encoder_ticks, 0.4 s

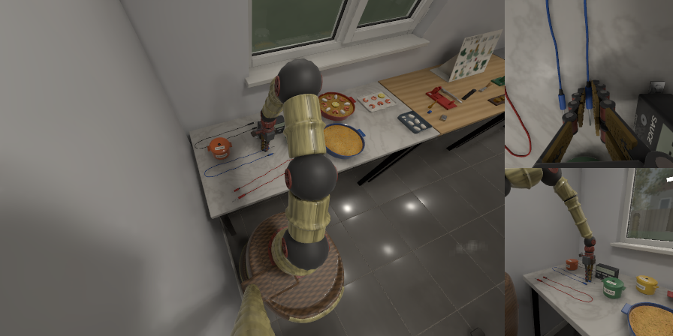R joints 16 35 19 93 0 33 74, 605 -166 19, 0 0 -100, 100 0 0, 10. Torso joints 272. Camera 41 163 887, 46 -20 -86, -39 -92 0
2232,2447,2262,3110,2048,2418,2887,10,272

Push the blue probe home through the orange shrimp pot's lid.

2232,2431,2257,3116,2047,2432,2888,0,272
